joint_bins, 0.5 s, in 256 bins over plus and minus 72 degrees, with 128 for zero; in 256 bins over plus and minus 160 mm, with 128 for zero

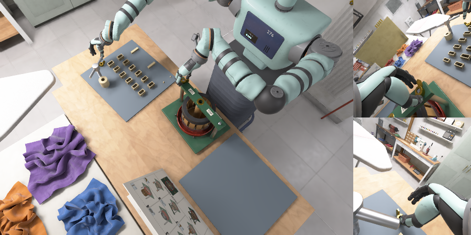R joints 70 68 -75 65 74 -72 127, 629 -512 88, 29 9 -95, 27 -96 -1, 36, tips 13 15 104, 20 63 105, 5 64 106. L joints 99 24 -72 104 98 -117 136, 442 -76 211, 0 0 -100, -100 2 0, 27, tips 12 -20 105, 20 -59 105, 5 -59 106. Torso joints 278. Base. Camera 799 266 952, -28 -28 -92, -77 64 4

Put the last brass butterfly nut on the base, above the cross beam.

128 127 128 127 128 128 128 116 128 128 128 128 128 128 128 128 128 128 128 128 127 128 128 127 85 128 128 128 128 128 128 128 128 128 128 128 128 128
